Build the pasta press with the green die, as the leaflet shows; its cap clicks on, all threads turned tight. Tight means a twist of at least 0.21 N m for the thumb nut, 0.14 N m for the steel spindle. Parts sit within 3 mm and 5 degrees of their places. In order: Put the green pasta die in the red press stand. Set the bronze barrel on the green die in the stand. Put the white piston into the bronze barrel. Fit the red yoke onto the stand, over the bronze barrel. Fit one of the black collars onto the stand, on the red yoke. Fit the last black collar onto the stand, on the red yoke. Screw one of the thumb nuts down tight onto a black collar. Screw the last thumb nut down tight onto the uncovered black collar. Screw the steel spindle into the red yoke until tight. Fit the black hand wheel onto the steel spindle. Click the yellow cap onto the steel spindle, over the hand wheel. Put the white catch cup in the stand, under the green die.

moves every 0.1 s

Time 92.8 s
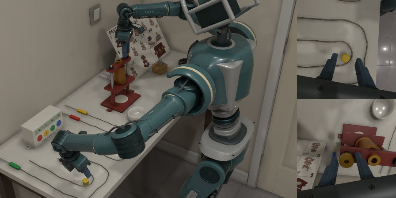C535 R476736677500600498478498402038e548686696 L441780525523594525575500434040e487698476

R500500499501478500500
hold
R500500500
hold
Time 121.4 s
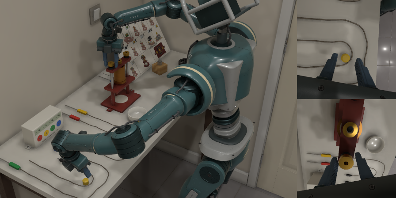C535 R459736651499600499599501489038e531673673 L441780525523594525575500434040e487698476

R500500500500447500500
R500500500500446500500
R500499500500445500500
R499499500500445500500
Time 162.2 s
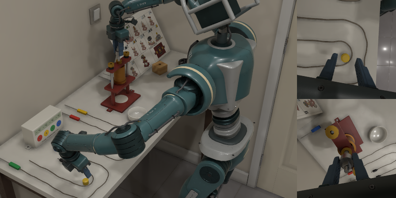C535 R467727664499600498564499423027e541660677 L441780525523594525575500434040e487698476

hold
R500502500500499500510
hold
hold
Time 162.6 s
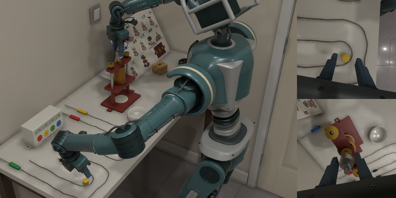C535 R468728664499600498564499423036e541660677 L441780525523594525575500434040e487698476

hold
R500499500500496500500
R500499500500478500500
R500500500500457500500
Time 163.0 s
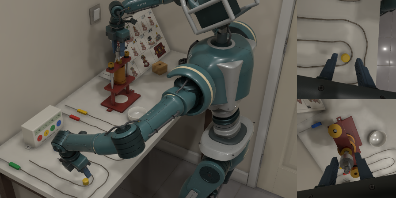C535 R467728664499600498579500438037e541661678 L441780525523594525575500434040e487698476

R500500500500446500500
R500500500500445500500
R500500500500445500500
R499500500500444500500
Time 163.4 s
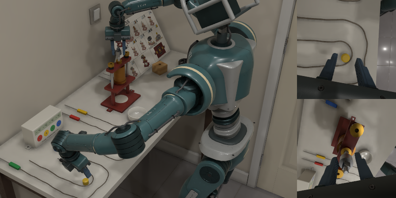C535 R468728664499600498600501504037e540665680 L441780525523594525575500434040e487698476

R499499500501444500500e499505502
R500499500500445500500
R500500499500445500500
R500501500500444500500
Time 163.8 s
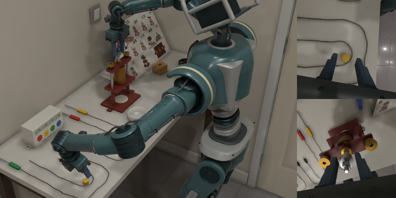C535 R467728664499600499559501581037e540668682 L441780525523594525575500434040e487698476

R500500500500444500500
R500499500500445500500
R500500500500445500500
R499500500500445500500e499504501
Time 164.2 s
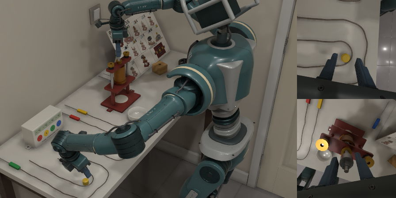C535 R467727664499600499493501600037e540671683 L441780525523594525575500434040e487698476

R500500500500444500500
R500499499500444500500
R500500500500444500500
R499500500500445500500
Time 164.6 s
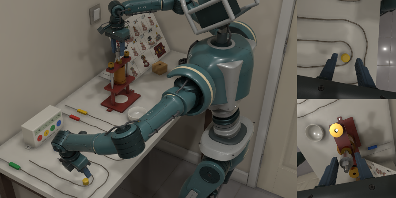C535 R467727664499600499417500556037e540673684 L441780525523594525575500434040e487698476

R500500500500444500500
R500500500500445500500
R500500500500445500500
R500500500500445500500e499502500
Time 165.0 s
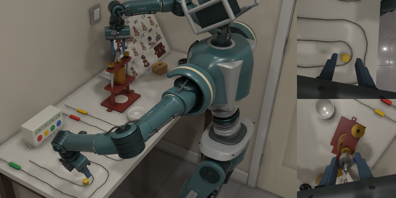C535 R467727664499600498402499479037e539676685 L441780525523594525575500434040e487698476

R500499500500444500500
R500499500501444500500
R500500500501444500500
R499500500500448500500
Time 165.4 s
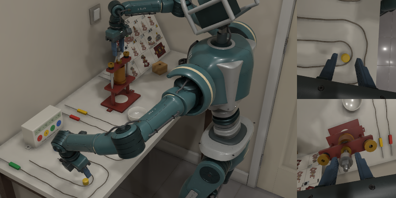C535 R467727664499600499439498421037e539677685 L441780525523594525575500434040e487698476

R500500500500467500500
R500500500500487500500
hold
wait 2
R500500500500500500479
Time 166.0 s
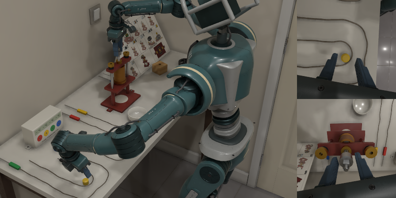C535 R467727664499600498465498406037e539678685 L441780525523594525575500434040e487698476

hold
hold
hold
hold
hold
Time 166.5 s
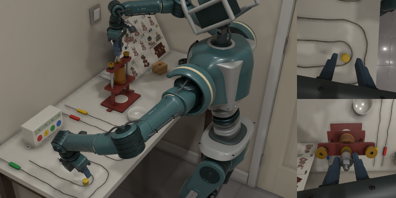C535 R467727664499600499465498406027e539678685 L441780525523594525575500434040e487698476

R500500499500512500500
R500501499500534500500
R500501499500550500500
R500501499500555500500e500494498
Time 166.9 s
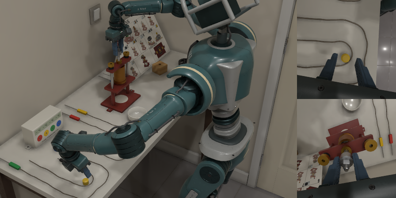C535 R467727664499600499438498421027e539677685 L441780525523594525575500434040e487698476

R500501499500556500500
R500501499499556500500
R499501499499555500500
R499501499500555500500
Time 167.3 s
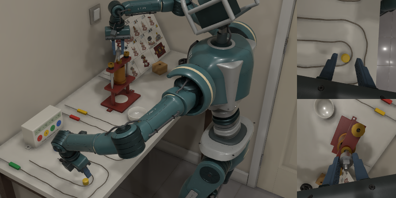C535 R467727664500600499400500500027e539675685 L441780525523594525575500434040e487698476

R499501499500556500500e501493498
R499501499500556500500
R498501499500555501500
R498501499500556501500
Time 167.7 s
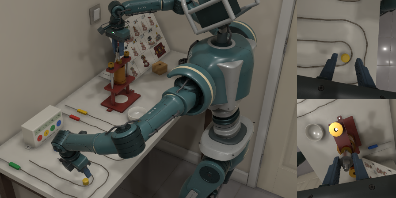C535 R468728664500600499430501572027e540673684 L441780525523594525575500434040e487697476

R498501499500556501500
R498501499500555501500e501492497
R498501500500556501500
R498501500500556501500
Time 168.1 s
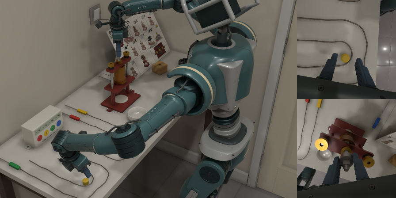C535 R468728664500600498503502600027e540670683 L441780525523594525575500434040e487698476

R498501500500556501500
R498501500500556501500
R498501501500556500500
R498501501500555500500e500491494
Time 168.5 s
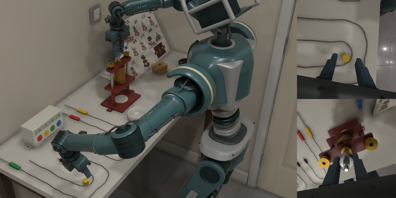C535 R468728664500600498575501567027e540668682 L441780525523594525575500434040e487698476

R498501501500556501500
R498501501501556500500
R499501501501555500500
R499501502501556500500
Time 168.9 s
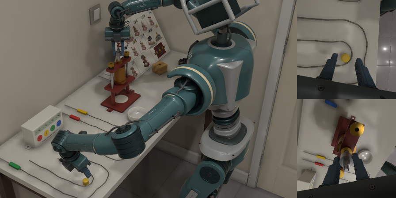C535 R467728664499600498600500492027e540664680 L441780525523594525575500434040e487698476

R499501502500556500500
R499501502500556500500
R500501501501543500500
R500501501501522500500
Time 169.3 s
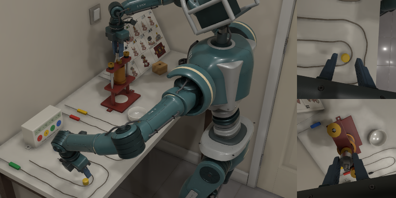C535 R467729664499600498568499427027e540662678 L441780525523594525575500434040e487698476

hold
R500501501500501500500
hold
R500501501500500500510
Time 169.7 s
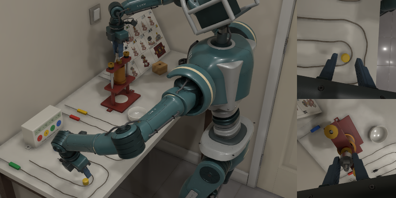C535 R467729664499600498564499423027e540661677 L441780525523594525575500434040e487698476

hold
hold
hold
R500499500500488500500
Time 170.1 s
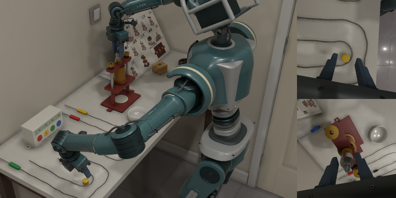C535 R467729664499600498564499423037e540662678 L441780525523594525575500434040e487698476

R500499500500467500500
R500500500500450500500e500504504
R500500500500445500500
R500500500500444500500
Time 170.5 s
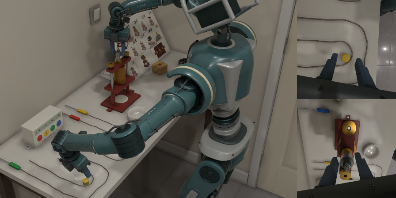C535 R467729664500600498596500473037e540663679 L441780525523594525575500434040e487697476

R500500500500444500500
R499500500500444500500
R500500499500444500500
R500500500500445500500
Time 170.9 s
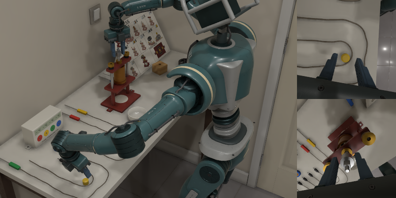C535 R467729664500600498580501560037e540667681 L441780525523594525575500434040e487697476

R500500500500444500500
R500500500500445500500
R500500500500444500500
R500500500500444500500
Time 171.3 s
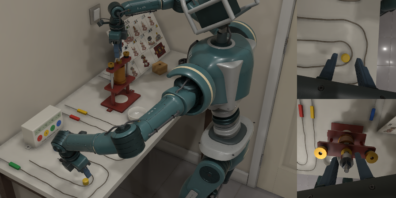C535 R467729664500600499512501599037e540671683 L441780525523594525575500434040e487697476

R500500500500444500500e500504502
R500501500500445500500
R500500500500444500500
R500500500500444500500
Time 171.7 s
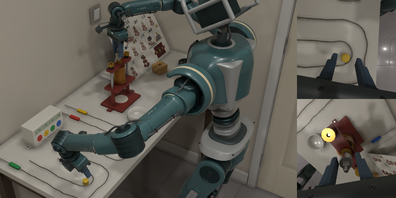C535 R467729664499600499445501584037e539673684 L441780525523594525575500434040e487697476

R500500500500444500500
R500500500500444500500
R500500500500445500500
R500500500500445500500
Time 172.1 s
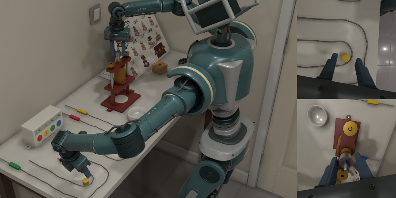C535 R467729664499600499400499508037e539676685 L441780525523594525575500434040e487697476

R500500499500444500500
R500500500500444500500e499502500
R500500500500444499500
R499500500500444500500
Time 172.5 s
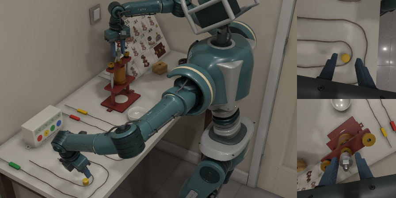C535 R467729664499600498425499434037e539677685 L441780525523594525575500434040e487698476

R500500499500444500500
R500500500500456500500
R500500500501478500500
hold
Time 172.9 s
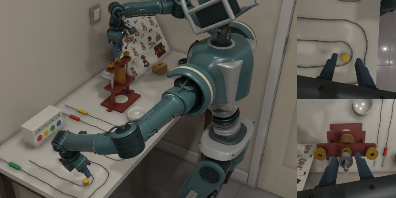C535 R467729664499600499466499406037e539679686 L441780525523594525575500434040e487698476

R500500500500500500500
hold
R500500500500500500479
hold
